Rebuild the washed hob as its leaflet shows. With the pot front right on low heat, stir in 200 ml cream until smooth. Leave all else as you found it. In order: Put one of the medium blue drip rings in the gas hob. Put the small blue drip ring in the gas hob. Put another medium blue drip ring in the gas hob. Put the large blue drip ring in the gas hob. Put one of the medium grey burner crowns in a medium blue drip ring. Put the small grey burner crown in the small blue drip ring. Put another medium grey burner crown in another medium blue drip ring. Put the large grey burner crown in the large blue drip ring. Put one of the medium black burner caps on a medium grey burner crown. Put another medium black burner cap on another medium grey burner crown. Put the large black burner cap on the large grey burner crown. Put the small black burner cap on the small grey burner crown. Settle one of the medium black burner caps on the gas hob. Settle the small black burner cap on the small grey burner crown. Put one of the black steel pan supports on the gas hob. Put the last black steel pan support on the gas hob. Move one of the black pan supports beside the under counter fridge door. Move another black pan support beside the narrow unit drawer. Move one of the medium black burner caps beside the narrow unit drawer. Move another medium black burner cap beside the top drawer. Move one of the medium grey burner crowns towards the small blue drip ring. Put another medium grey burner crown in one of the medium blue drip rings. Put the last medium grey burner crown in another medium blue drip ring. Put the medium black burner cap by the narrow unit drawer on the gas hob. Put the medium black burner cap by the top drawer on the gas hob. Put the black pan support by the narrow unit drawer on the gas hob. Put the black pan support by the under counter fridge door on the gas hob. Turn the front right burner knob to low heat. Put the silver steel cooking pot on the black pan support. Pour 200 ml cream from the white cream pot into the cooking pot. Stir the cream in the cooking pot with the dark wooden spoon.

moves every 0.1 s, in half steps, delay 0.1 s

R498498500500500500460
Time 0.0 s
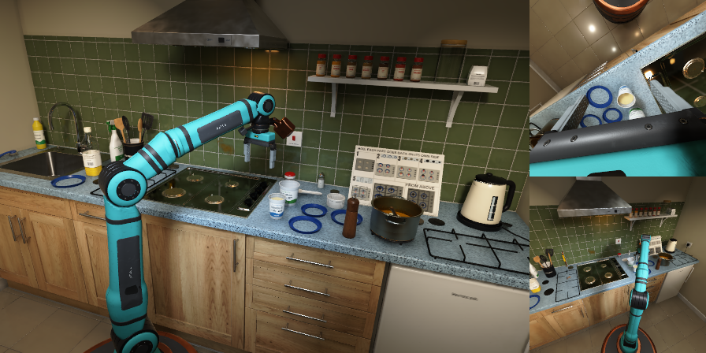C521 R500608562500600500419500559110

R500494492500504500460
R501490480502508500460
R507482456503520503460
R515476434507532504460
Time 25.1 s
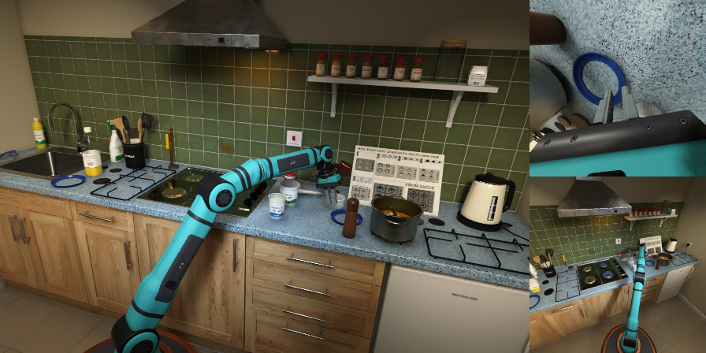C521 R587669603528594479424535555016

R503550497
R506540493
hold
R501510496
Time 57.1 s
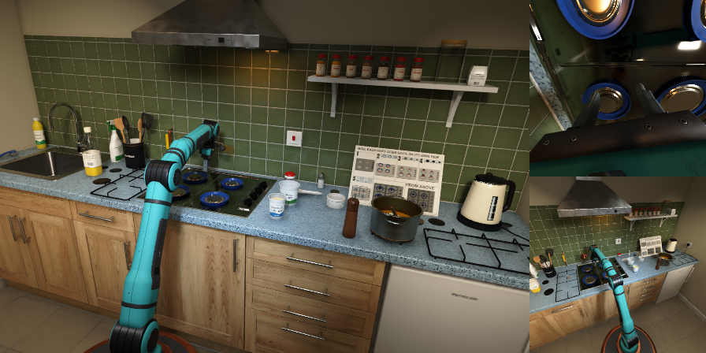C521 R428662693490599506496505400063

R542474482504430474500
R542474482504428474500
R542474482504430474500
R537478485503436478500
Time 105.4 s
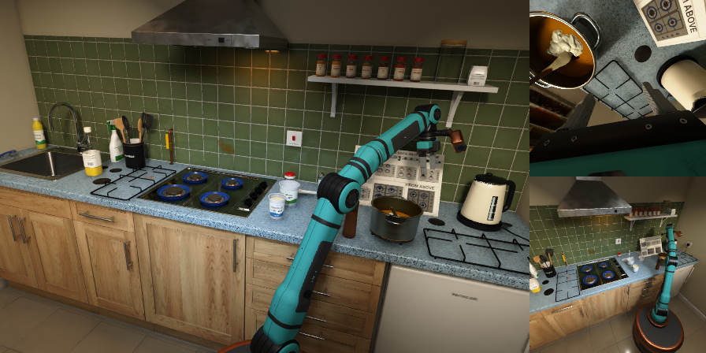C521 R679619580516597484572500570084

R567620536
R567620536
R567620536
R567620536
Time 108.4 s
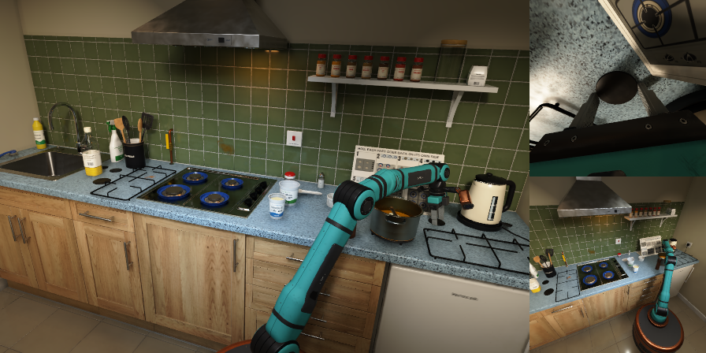C521 R707681590515597484572500569069

R498498500500500500490
R498498500500500500490
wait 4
R496482499
R496464501
R491440502
R482426506
R463420517500496500500
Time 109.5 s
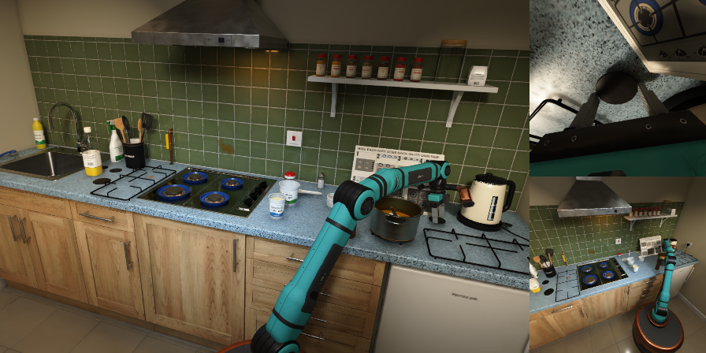C521 R707677590515597484572500569069

R437422528500492500500
R404426546500488500500
R374432557500486500500
R353434568500486500500
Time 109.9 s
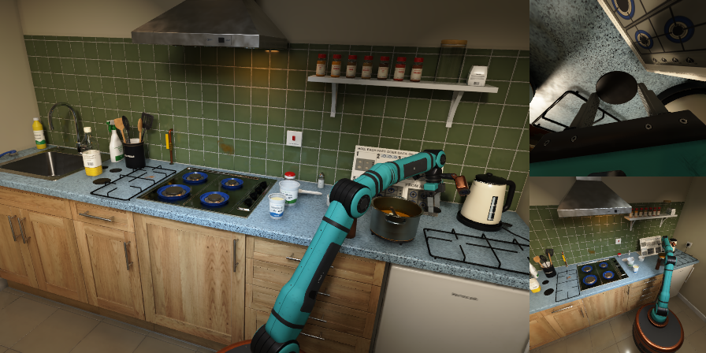C521 R699665594516597484570500571069

R344438572500484500500
R339440573500484500500
R336442570500482500500
R333446567502482500500
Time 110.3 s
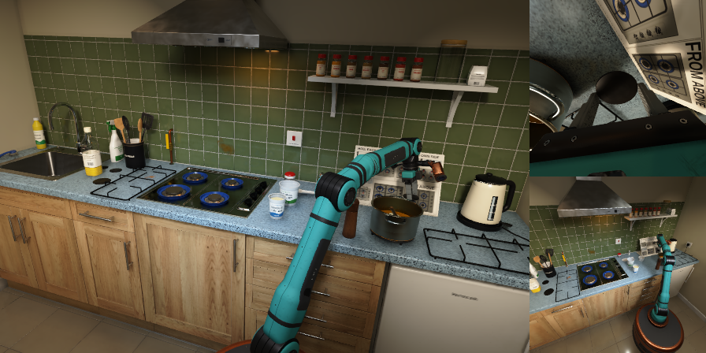C521 R675656605518597485564500577069

R329452564502482500500
R326458559501484502500
R325466557500484502500
R322472552500482502500
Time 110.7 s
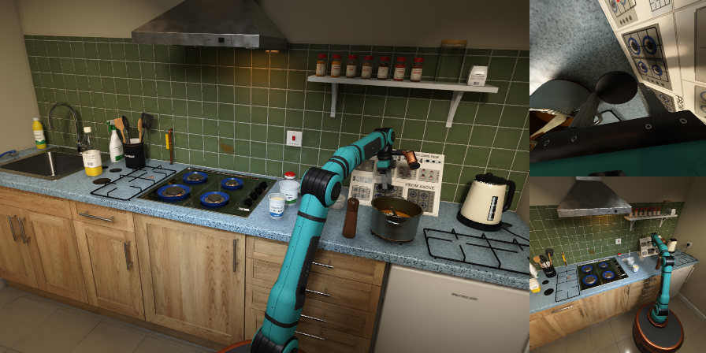C521 R648648616519597487556500583069

R319478545500482500500
R318486541502482500500
R318490536501484502500
R316496534501484502500
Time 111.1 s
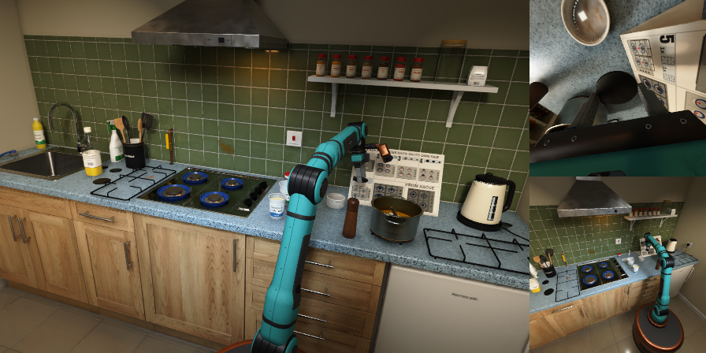C521 R620644624521597489548500588069

R316498534500484502500
R317498532500482502500
R317498532500482502500
R317498532500482502500
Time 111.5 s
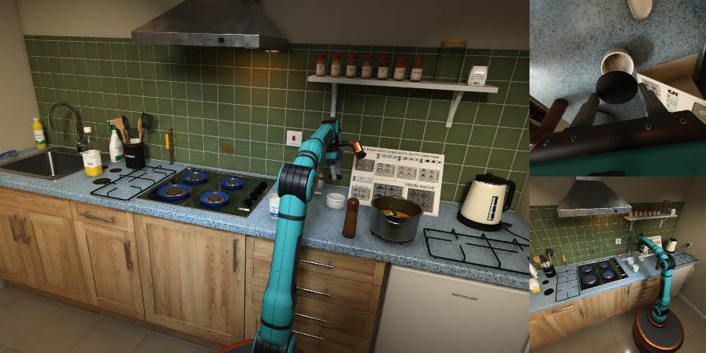C521 R590644630522597491540500592069

R317498532501484502500
R317498532501484502500
R317500532501484502500
R317500530500482502500
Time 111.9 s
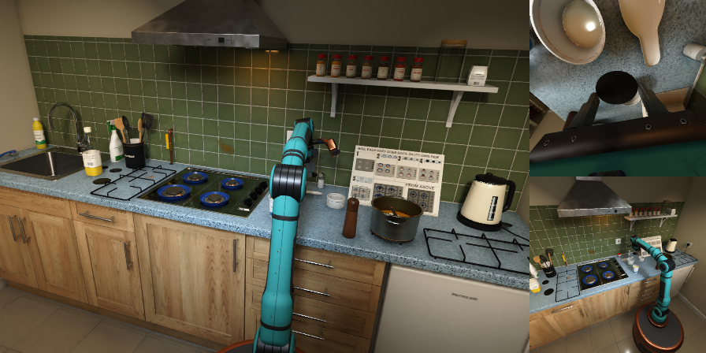C521 R561644635522597493531500595069

R316504526500482502500
R315508521500482502500
R316514518501484502500
R315520513501482502500
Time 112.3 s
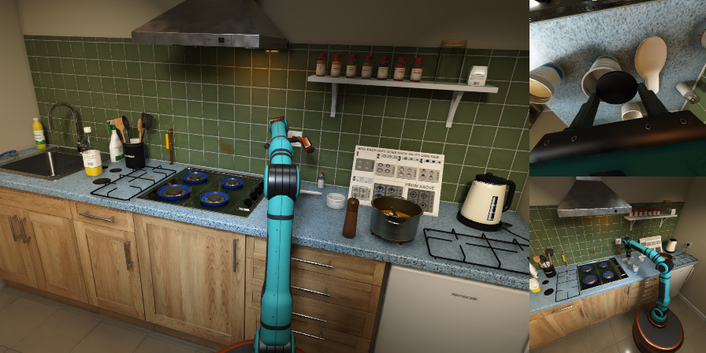C521 R532645640523597495521500598069

R317526507500482502500
R316530501500482502500
R317534497500484502500
R318540493501484502500
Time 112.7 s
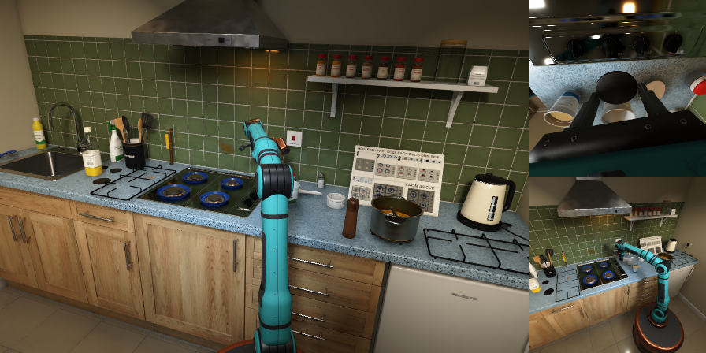C521 R502649642523597497512500599069

R319544489500484502500
R320548487500482502500
R324546487500482502500
R339544486500484502500
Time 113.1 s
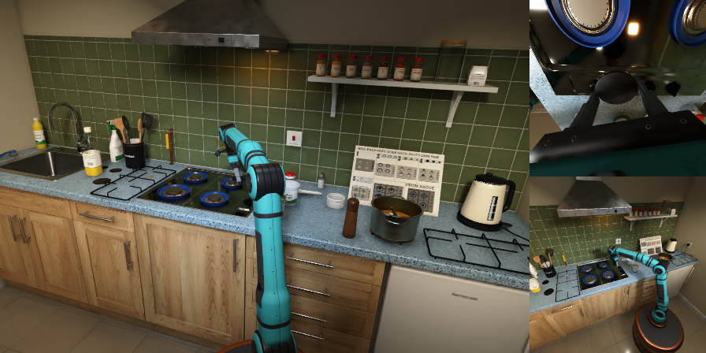C521 R473656641523597499503500600069

R361540488501486502500
R401540492
R442538494
R474530496500498502500
